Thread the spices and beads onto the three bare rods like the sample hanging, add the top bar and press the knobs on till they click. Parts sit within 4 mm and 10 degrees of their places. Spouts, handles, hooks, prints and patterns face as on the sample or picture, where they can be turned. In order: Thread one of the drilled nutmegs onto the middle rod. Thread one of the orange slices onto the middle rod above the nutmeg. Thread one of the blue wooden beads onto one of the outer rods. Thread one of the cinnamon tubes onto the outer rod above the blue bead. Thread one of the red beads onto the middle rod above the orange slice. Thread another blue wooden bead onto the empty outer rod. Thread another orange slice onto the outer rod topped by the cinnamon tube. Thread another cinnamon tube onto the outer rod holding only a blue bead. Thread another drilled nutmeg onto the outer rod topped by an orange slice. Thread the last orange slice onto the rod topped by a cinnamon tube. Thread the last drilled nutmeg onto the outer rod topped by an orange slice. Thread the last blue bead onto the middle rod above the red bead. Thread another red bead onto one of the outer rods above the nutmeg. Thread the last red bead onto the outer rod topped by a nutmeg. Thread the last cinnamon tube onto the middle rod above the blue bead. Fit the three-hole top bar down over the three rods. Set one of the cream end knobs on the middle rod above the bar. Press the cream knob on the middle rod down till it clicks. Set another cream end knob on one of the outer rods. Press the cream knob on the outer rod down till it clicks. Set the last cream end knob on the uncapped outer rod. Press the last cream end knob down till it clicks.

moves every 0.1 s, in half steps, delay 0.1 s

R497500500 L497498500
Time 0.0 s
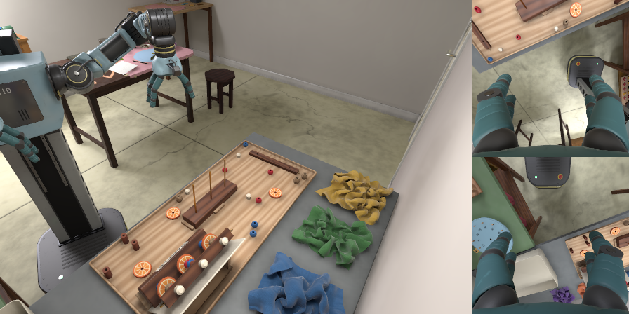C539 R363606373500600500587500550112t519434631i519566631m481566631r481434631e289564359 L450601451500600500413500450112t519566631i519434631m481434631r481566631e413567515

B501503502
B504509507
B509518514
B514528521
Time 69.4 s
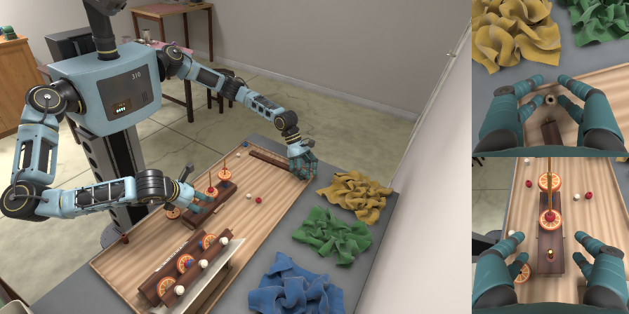C539 R472658394541575552578500438076t519453631i519546631m481547630r481453631e373630364 L572674439539575447420500440016t519516630i519485630m481482631r481519631e498627525

R461462485500524500500m500500501 L496496502
R446462481500532500500 L494488501t500499500
R440464476500538500500 L488478499
R436466475500540500500 L469464494
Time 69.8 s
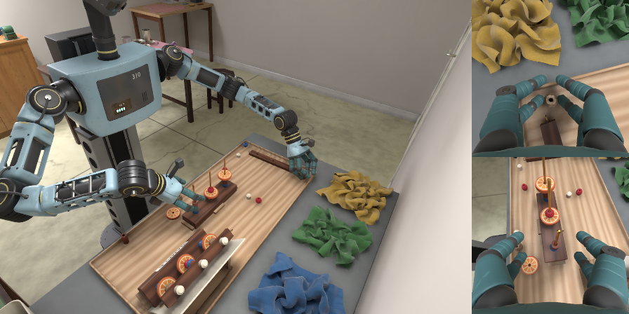C539 R464651390550575543565500424077t519453631i519546631m481547631r481453631e361626362 L571673439540575447420500440012t519515630i519487629m481482631r481519631e498627526

R437468476500540500500 L449452488
R443474479500536500500 L425442482500502500500t500502501i500496502m500501501r500498500e501486531
R451478482501530498500 L410436478r500497500e502484530
R463486486500522500500 L399434477500504500500
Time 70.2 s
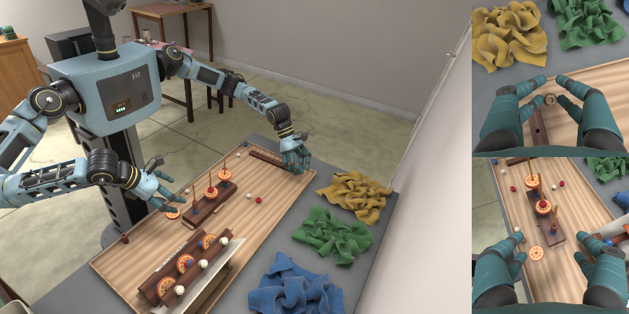C539 R453646386559575530545500411077t519453631i519546631m481547631r481453631e345616362 L559663436540575447420500440015t519516631i519485631m481482632r481519631e498625532

R473490492500516500500 L394436476500506500500r500496500
R484494495 L393438475500508500500m500503499
R491496498500504500500 L393440475499508502500
R496498499 L391440474499510502500m500504499r500496499
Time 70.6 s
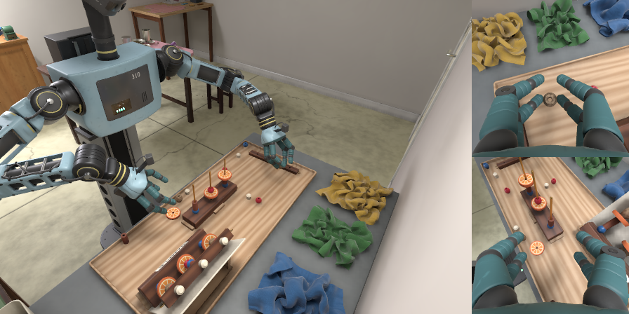C539 R450645384561575525539499408077t519453631i519546631m481547631r481453631e340612362 L540651431538574445418501443017t519517631i519483631m481481632r481518632e499623534

L391442474500510503500
L391444474502512501500m500504499
L388444474500514500500m500505498e509490472
L388446474500516500500r500495498
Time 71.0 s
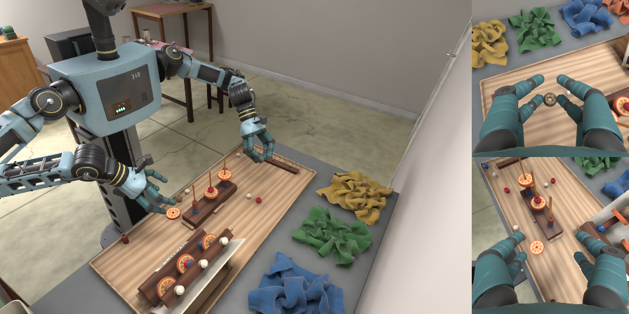C539 R450645384561575525538500408077t519453631i519546631m481547631r481453631e340612362 L520641426535575443414501449017t519517631i519483631m481481632r481518632e500623531

L388450474499518502500
L396460477500516503500m500505498
L408468479500516503500m500506498r500495498
L428482485502512501500
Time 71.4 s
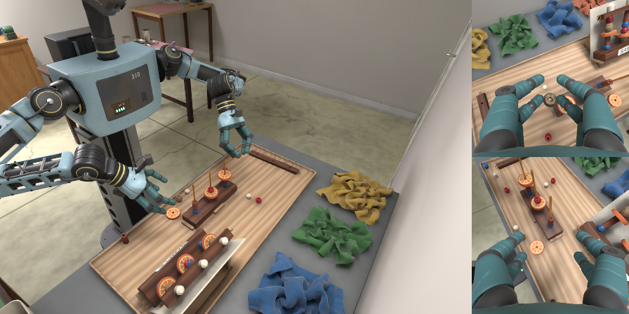C539 R450645384561575525538500408077t519453631i519546631m481547631r481453631e340612362 L501633422528575440410500457017t519517631i519483631m481482631r481518631e501622523

L449494488500510500500
L471502495m500506498r500494498
L486504499
Lm500507498
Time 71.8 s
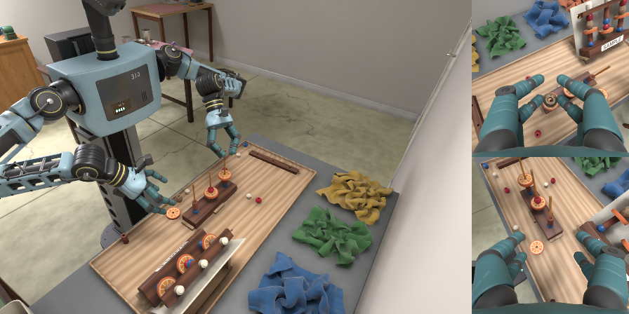C539 R450645384561575525538500408077t519453631i519546631m481547631r481453631e340612362 L494633420526575439408500461017t519517631i519483631m481482631r481518631e501623520

hold
L499500502r500493498
Lm500507498
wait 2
Lm500508498
L500500503
Lr500492498
Lr500492497
hold
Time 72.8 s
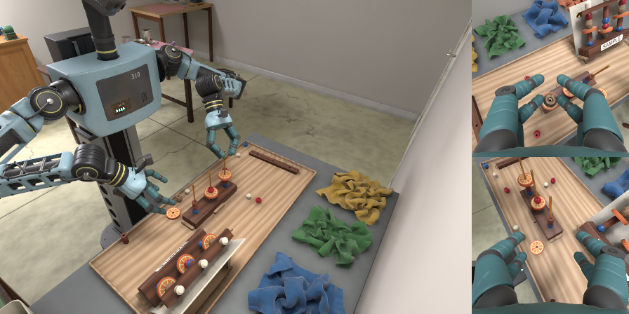C539 R450645384561575525538500408077t519453631i519546631m481547631r481453631e340612362 L494633420526575439408500461017t519517631i519483631m481482631r481518631e501623520

hold
L500502503m500509497r500492497
L502506504
L502510504r500491497
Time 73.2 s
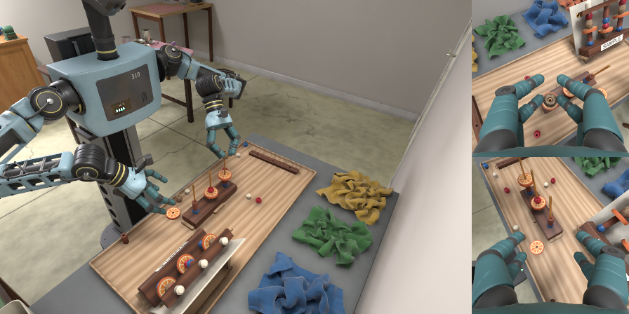C539 R450645384561575525538500408077t519453631i519546631m481547631r481453631e340612362 L495634420526575439408500461017t519517631i519483631m481482631r481518631e501623521

L499516504
L499526504
L500538503
L500554503
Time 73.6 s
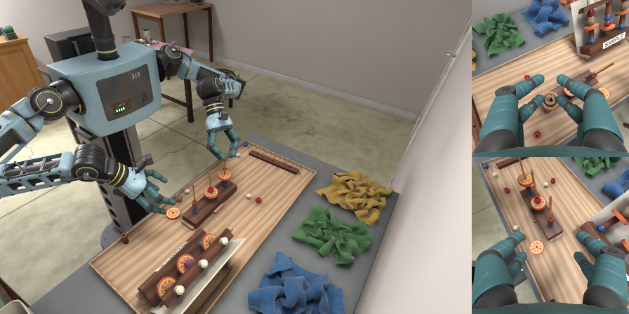C539 R450645384561575525538500408077t519453631i519546631m481547631r481453631e340612362 L495638420526575439408500461017t519517631i519483631m481482631r481518631e500625522

L500564503m500510497e490518520
L500560503
L499546504
L498530503r500490498
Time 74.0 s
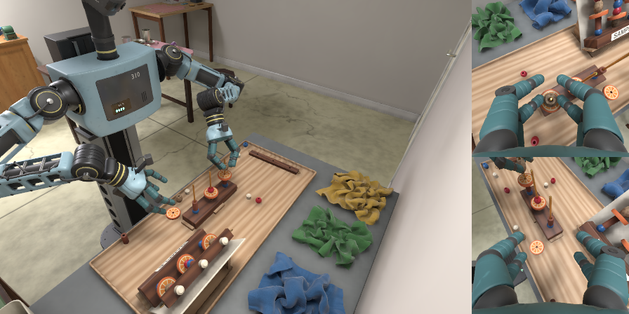C539 R450645384561575525538500408077t519453631i519546631m481547631r481453631e340611362 L495649420526575439408500461017t519517631i519483631m481483631r481518631e498628525

L499518502r500489497
hold
hold
hold
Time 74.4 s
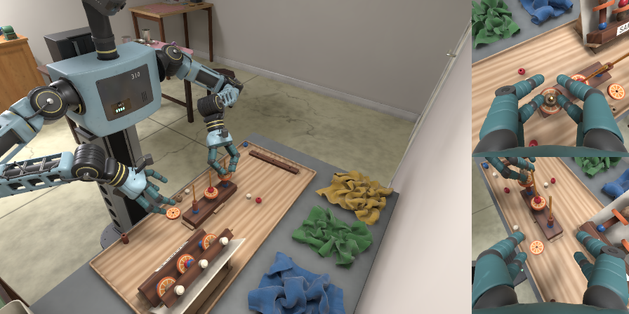C539 R450645384561575525538500408077t519453631i519546631m481547631r481453631e340611362 L495652420526575439408500461017t519517631i519483631m481483631r481518632e497629526

R499494504501502498500t500505500i500496500m500495500r500505500 Lt500508500i500492500m500500498r500498498
R500492510501506498500 Lm500499498r500499498
R502504520501512496500i500496500m500495500 L500496503t500507500m500498498r500501498
R505522532503518492500t500505500i500496500m500495500r500504500 L499492504m500497498r500501498
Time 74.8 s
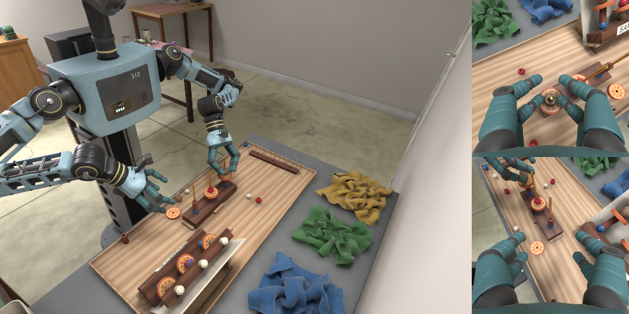C539 R450644385563574523535500406070t519457631i519543631m481543631r481457631e340611362 L495652420526575439408500461031t519524631i519477631m481481630r481519630e497629526

R508548545503526490500i500495500m500496500r500505500 L497484508m500496499r500502499
R509568550503530487500m500495500 L496472512m500495501r500503500
R509578550503530487500t500506499i500490499m500489499r500511499 L496450525502500501500m500496502r500505501
R505576542503524487500t500502500i500497500m500497500r500503500 L499432540502498501500m500497502
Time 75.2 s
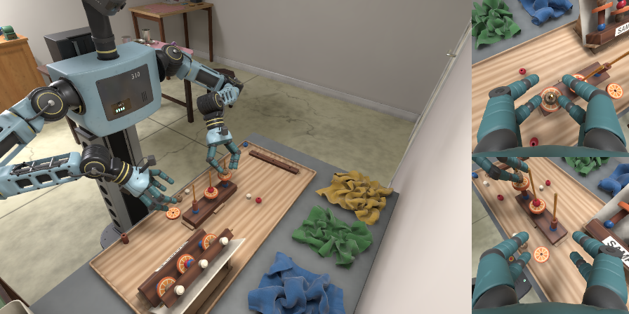C539 R452654392570570515520500402062t519461631i519539631m481539631r481461631e340617364 L494648421526575439408500461033t519525631i519475631m481477630r481521630e498627527

R502562530502516491500t500499500i500501500m500501500r500499500 L506426563506494502500r500503501
R500546520499510494500t500498500i500503500r500496500 L515434582509490505500r500502501e512450550
R500528510r500497500 L528458598512488504500
R499516504 L538484608514486505500
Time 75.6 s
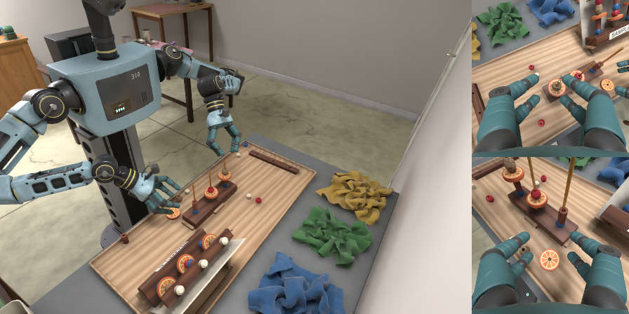C539 R453665397575566508510500401060t519462631i519538631m481538631r481462631e339624367 L497635435527578444410500457033t519525631i519475631m481475631r481525631e500620536

L545512611512486507500
L547532612512488507500
L545548608511490506500
L543556604509492505500
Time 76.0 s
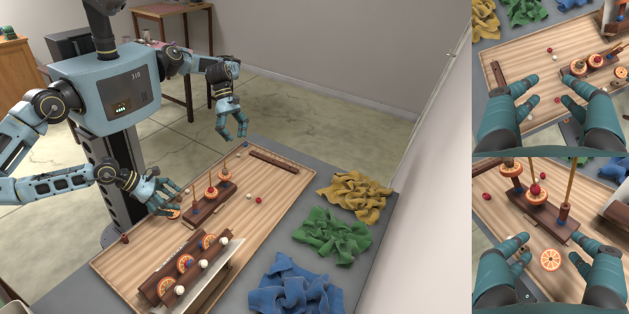C539 R453666397575566508510500401060t519462631i519538631m481538631r481462631e339625367 L504639453528582451413500450033t519525631i519475631m481475631r481525631e492610557

L541564600508492503500
L537568599506494502500
L529572599506496502500
L524572597
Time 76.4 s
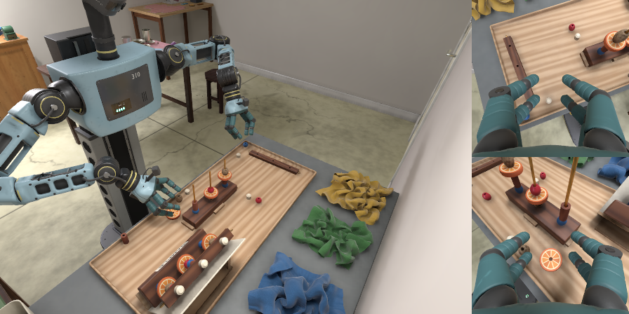C539 R453666397575566508510500401060t519462631i519538631m481538631r481462631e339625367 L512651472528585455415500447033t519525631i519475631m481475631r481525631e480591572

L514566589502498501500
L504558579
L495544562
L490530543
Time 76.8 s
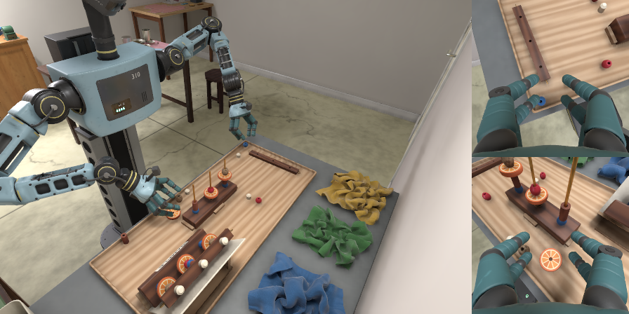C539 R453666397575566508510500401060t519462631i519538631m481538631r481462631e339625367 L514663488528585456416500446033t519525631i519475631m481475631r481525631e473579575

L490518525
L492510514
L495504506
hold
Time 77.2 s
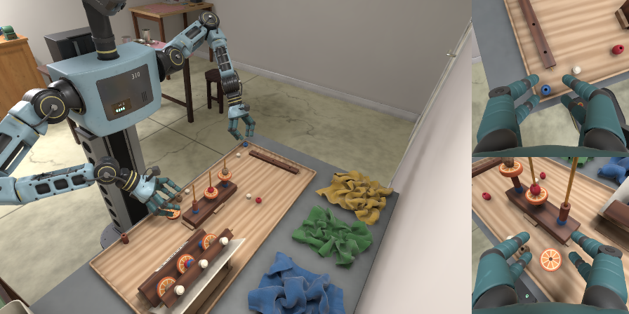C539 R453666397575566507510500401060t519462631i519538631m481538631r481462631e340625367 L513667492528585456416500446033t519525631i519475631m481475631r481525631e471577575

hold
L497498500
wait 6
R500510500t500503500i500496500m500496500r500504500 L497508498
R500522500t500507499i500490499m500490499r500510499 L495518496
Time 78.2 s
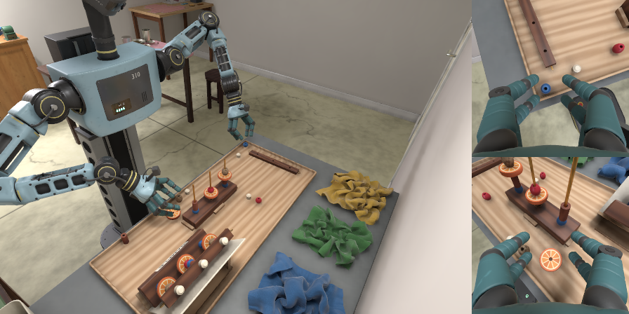C539 R453666397575566507510500401060t519462631i519538631m481538631r481462631e340625368 L513667492528586456416500446033t519525631i519475631m481475631r481525631e472578575

R500532500t500503500i500496500m500496500r500504500 L495524496
R499536502t500499500i500501500m500501500r500499500 L497524498
R497532500t500497501 L498520496
R497526500 L498514496
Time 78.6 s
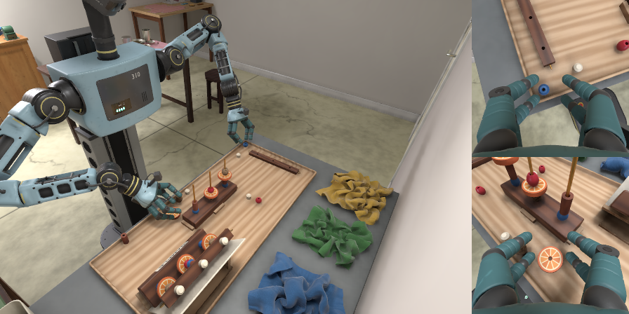C539 R453673397575566508510500401054t519464631i519535631m481535631r481465631e339628369 L512671492528586456416500446033t519525631i519475631m481475631r481525631e474581575

R497518500 L498506493
R497512500 L497502490
L497500488
L497498485
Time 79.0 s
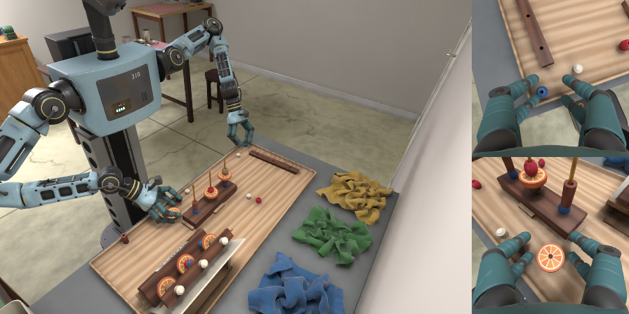C539 R453675397575566508510500401056t519464631i519536631m481536631r481464631e339629370 L512673490528586457416500446033t519525631i519475631m481475631r481525631e475584574

L496498482
L496498479
L495500481
L496498482
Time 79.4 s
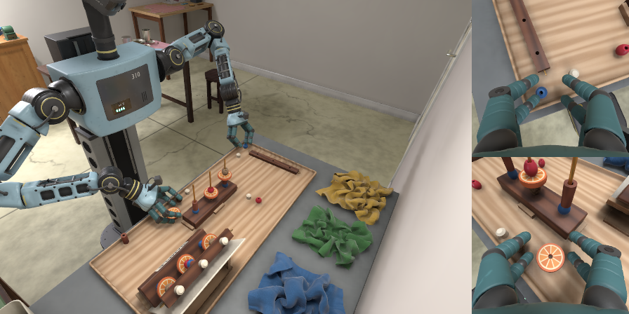C539 R453675397575566508510500401056t519464631i519536631m481536631r481464631e339629370 L512673486528586457416500446033t519525631i519475631m481475631r481525631e477587574

L495498486
Rm500501500 L497498490
hold
hold
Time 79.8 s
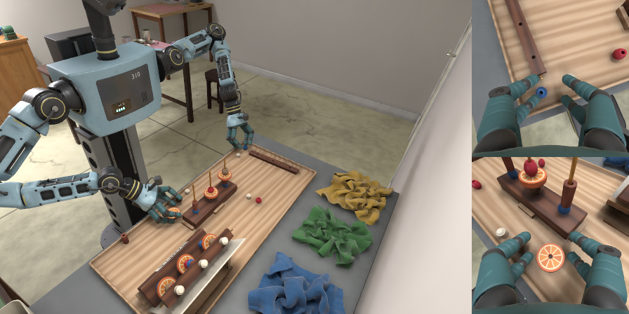C539 R453675397575566508510500401056t519464631i519536631m481536631r481464631e339629370 L512672484528586457416500446033t519525631i519475631m481475631r481525631e478589573

hold
R500500500500502500500t500505500i500495500m500495500r500505500
R500500500500504500500
Rt500505500
Rt500505500i500495500m500495500r500505500
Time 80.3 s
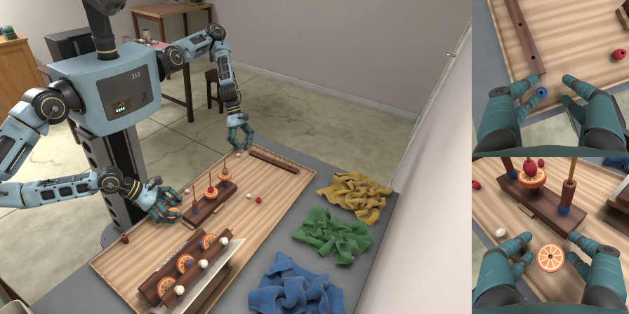C539 R453675397575566507509500400048t519468631i519532631m481533631r481466631e339630370 L512672484528586456416500446033t519525631i519475631m481475631r481525631e478589573

Rt500505500i500495500m500495500r500505500
Rt500505500i500495500m500495500r500505500
Rt500505500i500495500m500495500r500505500
Rt500505500i500495500m500495500r500505500
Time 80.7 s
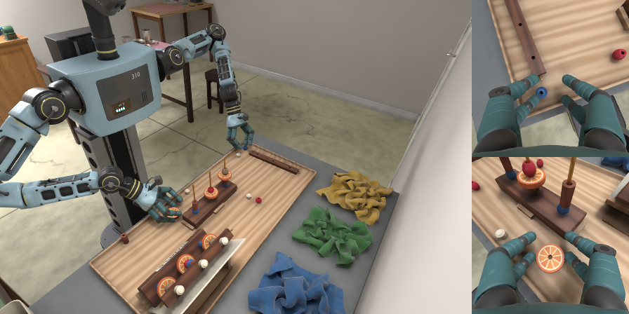C539 R453675397575566506508500400039t519473631i519528631m481531631r481468631e340630370 L512672484528586456416500446033t519525631i519475631m481475631r481525631e478589573

R497502500500498500500t500506500i500495500m500500501r500501500
Rt500505500i500495500m500501500
Rt500505500i500495500
Rt500505500i500495500
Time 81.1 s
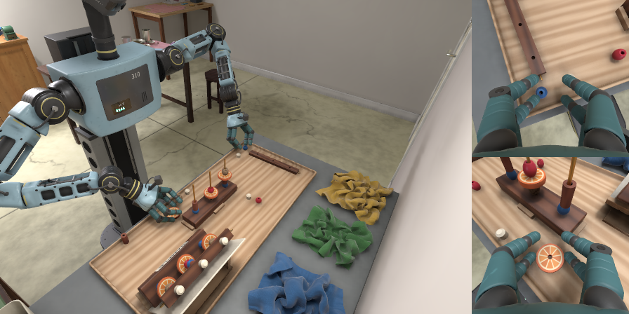C539 R453675397575566507509500400027t519479631i519522631m481530631r481469631e339629370 L512672484528586456416500446033t519525631i519475631m481475631r481525631e478589573

Rt500505500i500495500
Rt500505500i500495500
Rt500505500i500495500
Rt500505500i500495500
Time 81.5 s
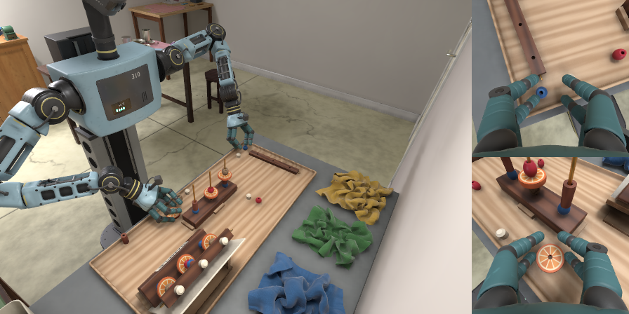C539 R453675397575566507509500400016t519485631i519517631m481531631r481469631e339629370 L512672484528586456416500446033t519525631i519475631m481475631r481525631e478589573

Rt500506500i500495500
Rt500506500i500495500
R498502499500498500500t500506500i500495500
Rt500505500i500495500
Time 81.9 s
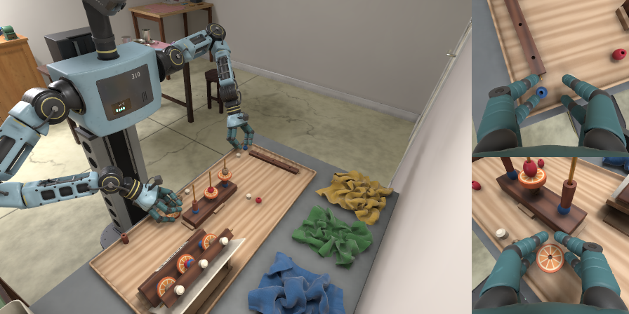C539 R453675397575566507509500400004t519492631i519512631m481531631r481469631e339629370 L512672484528586456416500446033t519525631i519475631m481475631r481525631e478589573

Ri500495500
Ri500495500
Rt500502499i500498499m500497500r500503500
R498500499t500504498i500495497m500494499r500506499
R497490500
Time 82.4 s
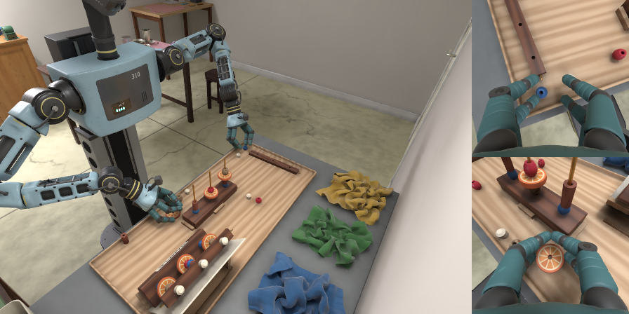C539 R453675397575566508510500400000t519495631i519508631m481530631r481469631e340629370 L512672484528586456416500446033t519525631i519475631m481475631r481525631e478589573

R499476502t500504498i500495498r500507499
R502448501r500506499e504478485
R503422500e509468479
R510400497
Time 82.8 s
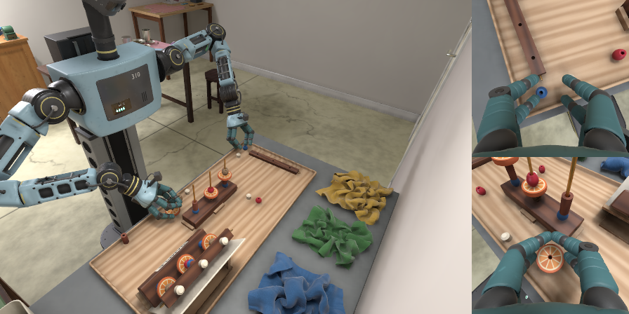C539 R453667397575566508510500401000t519496631i519508631m481530631r481470631e340626367 L512672484528586456416500446033t519525631i519475631m481475631r481525631e478589573

R515388497
R524382496500502500500
R531382493500504500500
R539386492500508500500
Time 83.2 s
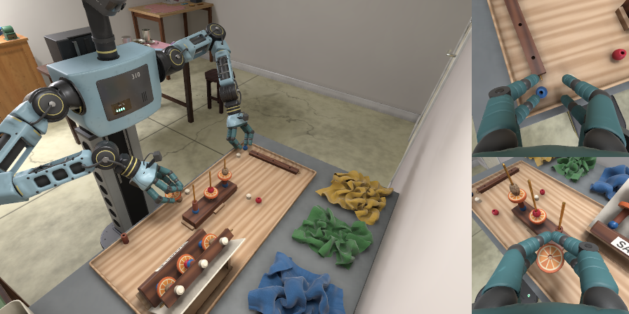C539 R458646396575566507509500400000t519496631i519508631m481530631r481470631e347623364 L512672484528586456416500446033t519525631i519475631m481475631r481525631e478589573

R547392491498512499500
R554410489500518497500i500496498
R554436489500522497500e599506496
R546472490500524500500t500503499
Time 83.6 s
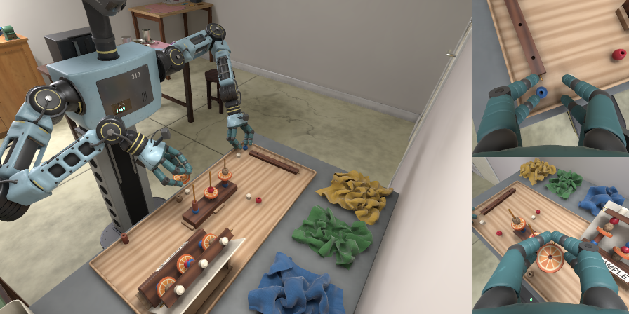C539 R467629394575566499499500400000t519496631i519508631m481530631r481470631e365626362 L512672484528586457416500446033t519525631i519475631m481475631r481525631e478589573

R536502493500522500500
R521522496
R510530497500508497500
R501526498
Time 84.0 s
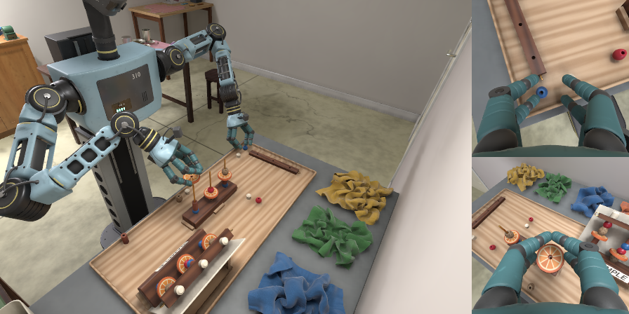C539 R473632392575566492489500401000t519496631i519508631m481530631r481470631e371628363 L512672484528586456416500446033t519525631i519475631m481475631r481525631e478589573

R498518499t500502498i500496498
hold
R497502500
hold
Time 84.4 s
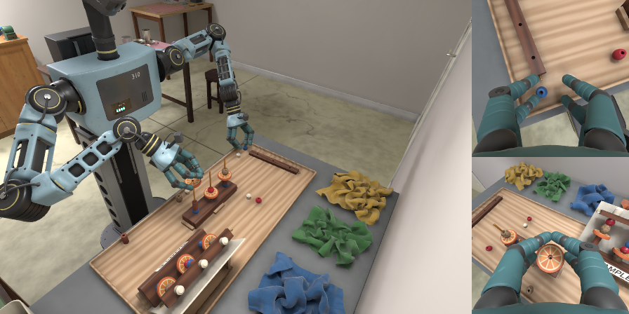C539 R473634392575566491488500401000t519495630i519508630m481530631r481470631e370629364 L512672484528586456416500446033t519525631i519475631m481475631r481525631e478589573

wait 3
Rt500502499
R496500499
hold
hold
Ri500497498
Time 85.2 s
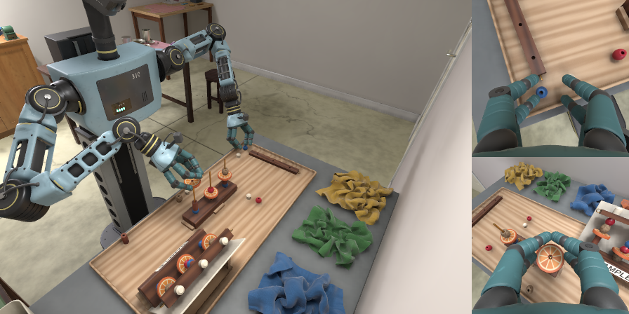C539 R473634392575566491488500401000t519495630i519508630m481530631r481470631e370629364 L512672484528586456416500446033t519525631i519475631m481475631r481525631e478589573

hold
Ri500497499
Ri500497499
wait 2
R500502500
R500506500t500497501i500502500m500496500r500505500
R500510500t500485502i500513501m500498500r500503500
R497516500t500476501i500522501m500500501r500501500
R497526500t500477500i500521501m500500499
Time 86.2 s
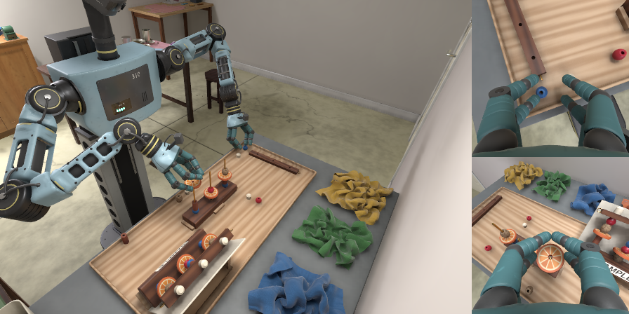C539 R473635392575566491488500401010t519488632i519514631m481530631r481470631e370630364 L512672484528586456416500446033t519525631i519475631m481475631r481525631e478589573

R497538500i500514500m500499500
R497544500
R497546500t500499500
R497548500
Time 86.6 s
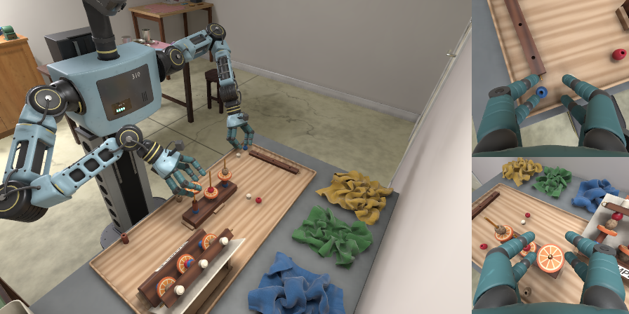C539 R473642392575566491488500401046t519469631i519531631m481531631r481469631e367632365 L512672484528586456416500446033t519525631i519475631m481475631r481525631e478589573

R497548500i500499500
R497544500e486506505
R497538500
R497528500m500498499
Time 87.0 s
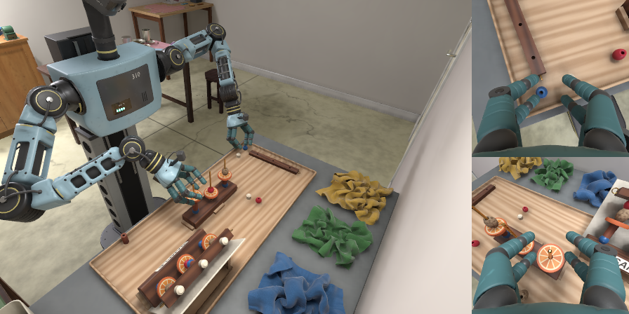C539 R473651392575566491488500401045t519470631i519530631m481531631r481469631e364634366 L512672484528586456416500446033t519525631i519475631m481475631r481525631e478589573

R497516500
R497508500m500497499r500502499
hold
hold
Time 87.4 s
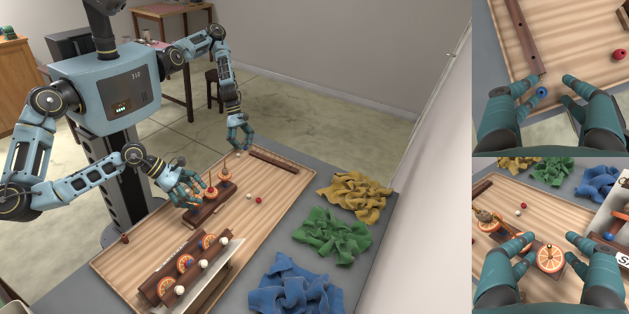C539 R473654392575566491488500401044t519470631i519530631m481530631r481469631e363635367 L512672484528586456416500446033t519525631i519475631m481475631r481525631e478589573

hold
Rt500494500i500506500m500504500r500496500
Rm500506500r500494500
Ri500506500m500507500r500494500
